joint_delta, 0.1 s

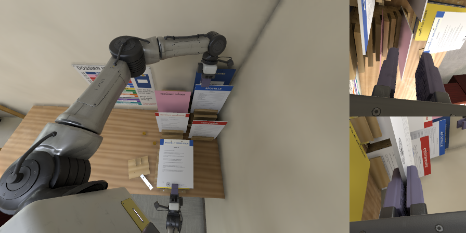R joints -34 -1 -23 80 -29 52 -81, 180 17 147, 76 62 19, -15 -12 98, 4. L joints 93 31 -96 66 108 -91 -16, 626 215 507, -20 -16 -97, -75 -61 25, 25. Torso joints 596. Base. Head 42 62. Camera 208 43 946, 35 31 -88, 67 -74 0

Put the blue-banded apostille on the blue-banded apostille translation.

R490502512456495479489497 L499479485450432531469500 B500500500
